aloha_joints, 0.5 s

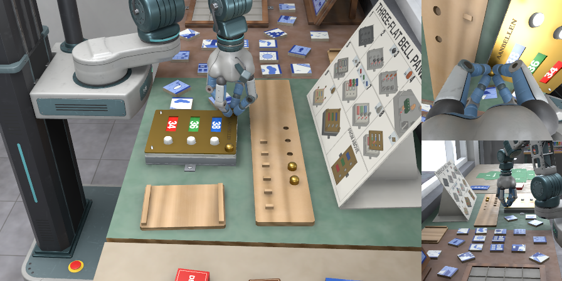R joints -23 73 6 123 0 51 155, 413 -168 55, 0 1 -100, -91 41 0, 12, tips 0 -16 156, 15 0 156, 0 15 157, -16 0 156. Torso joints 500. Base. Camera 457 -1209 725, -7 80 -59, 100 7 -3
[-0.401, 1.270, 0.106, 2.148, -0.008, 0.890, 2.705, 0.08, 0.000, -0.016, 0.156, 0.015, 0.000, 0.156, 0.000, 0.015, 0.157, -0.016, 0.000, 0.156, 0.500, 0.000, 0.000, 0.000]

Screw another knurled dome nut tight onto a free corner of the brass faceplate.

[-0.408, 1.274, 0.109, 2.147, -0.004, 0.885, 2.820, 0.00, 0.000, -0.015, 0.156, 0.013, 0.000, 0.155, 0.001, 0.012, 0.155, -0.013, 0.000, 0.155, 0.500, 0.000, 0.000, 0.000]
